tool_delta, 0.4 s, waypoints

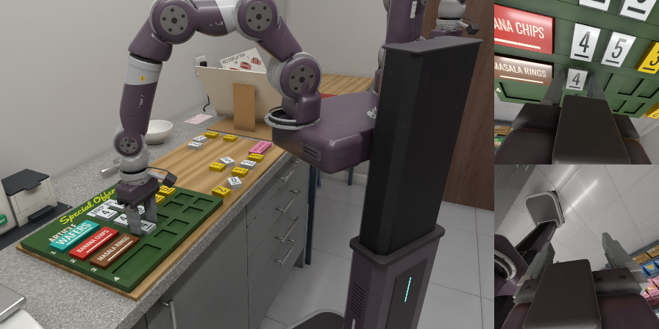R 608 270 1214, 0 100 0, 85 0 53, 94. L -264 536 771, 1 100 0, 45 0 89, 47. Base. Camera 1493, -1 44 90, 100 2 0

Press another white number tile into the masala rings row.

R500499499 L501499488500500500501
